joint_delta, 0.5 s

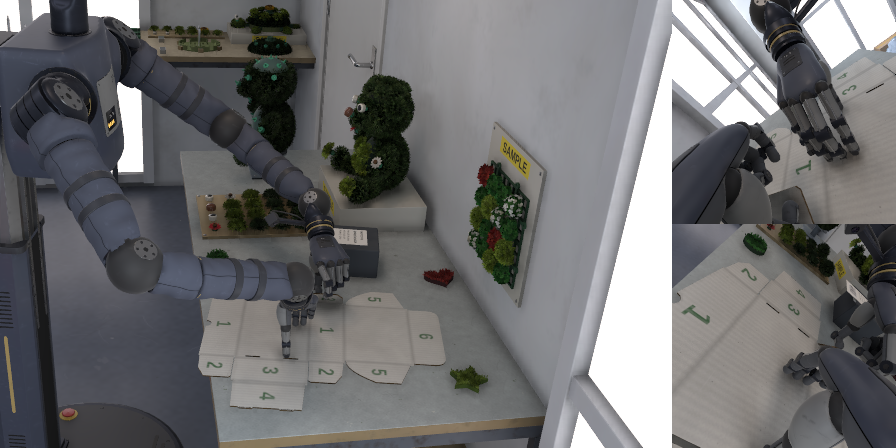R joints 46 43 -68 77 100 -56 -74, 506 -183 15, 2 2 -100, 2 100 2, 93, tips 15 -7 125, 21 101 125, 4 102 125, -12 102 122, -28 100 104. L joints 51 15 -75 61 107 -30 -63, 573 -81 46, 11 -36 -93, -25 89 -38, 28, tips 17 -17 106, 16 -78 108, 6 -43 74, -10 -40 66, -22 -39 60. Torso joints 772. Base. Camera 546 -1701 1038, 2 89 -45, 100 1 7

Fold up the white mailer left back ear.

R499485487475483501505498t501502500i500500500m497500502r500501500l500501500 L541458450445451475576501t500502500i500500500m500500500r500500500l501500500 T499 B500500500
